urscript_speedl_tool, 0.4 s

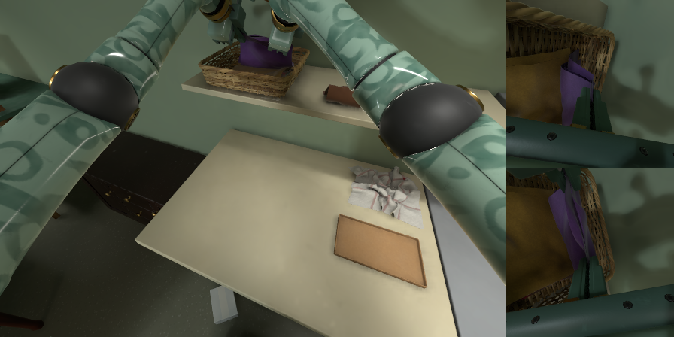R 72 141 604, 2 57 82, 26 -80 54, 3. L -31 139 649, 35 60 72, 26 -80 54, 3. Base. Head 6 46. Camera 1405, 0 72 70, 100 0 0

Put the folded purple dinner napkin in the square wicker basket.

speedl(in_tool([0.000, -0.053, -0.008, 0.31, 0.02, 0.08]), a=5) # right
rq_move(255) # right
speedl(in_tool([-0.003, -0.057, -0.012, 0.31, 0.03, -0.03]), a=5) # left
rq_move(255) # left
set_base([0.000, 0.000, 0.000])
set_head([0.00, 0.00])
